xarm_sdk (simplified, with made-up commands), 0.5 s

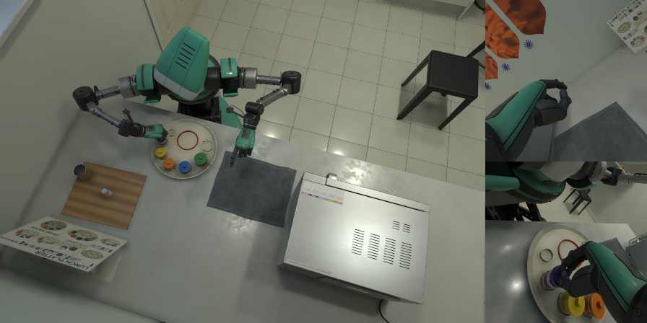R 379 -172 77, 2 4 -100, -30 95 3, 7, tips 15 36 124, 24 58 125, 6 58 125, -10 43 56, -22 42 51. L 589 212 237, 43 -17 -88, -82 33 -47, 0, tips 33 -78 95, 29 -110 121, 5 -40 64, -10 -38 59, -22 -38 54. Base. Camera 1110 189 1522, -36 3 -93, 9 100 0
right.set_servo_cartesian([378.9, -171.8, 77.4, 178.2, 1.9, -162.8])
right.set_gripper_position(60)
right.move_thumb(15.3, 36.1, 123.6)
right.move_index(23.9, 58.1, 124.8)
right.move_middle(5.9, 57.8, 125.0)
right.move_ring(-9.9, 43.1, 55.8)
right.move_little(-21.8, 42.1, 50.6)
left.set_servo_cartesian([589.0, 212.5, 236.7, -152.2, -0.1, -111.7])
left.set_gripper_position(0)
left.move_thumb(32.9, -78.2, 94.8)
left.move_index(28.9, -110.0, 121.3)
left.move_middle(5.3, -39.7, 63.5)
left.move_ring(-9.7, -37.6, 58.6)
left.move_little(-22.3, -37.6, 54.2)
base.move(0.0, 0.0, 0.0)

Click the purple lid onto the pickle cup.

right.set_servo_cartesian([379.4, -172.8, 57.2, 176.8, 3.4, -162.8])
right.set_gripper_position(0)
right.move_thumb(15.6, 51.1, 118.4)
right.move_index(22.2, 50.8, 122.1)
right.move_middle(5.4, 50.0, 120.9)
right.move_ring(-10.2, 42.5, 56.1)
right.move_little(-21.4, 42.1, 50.5)
left.move_thumb(33.0, -78.4, 95.4)
left.move_index(29.0, -110.4, 121.0)
left.move_middle(5.3, -39.8, 63.5)
left.move_ring(-9.7, -37.7, 58.6)
left.move_little(-22.2, -37.6, 54.2)
base.move(0.0, -0.1, 0.0)
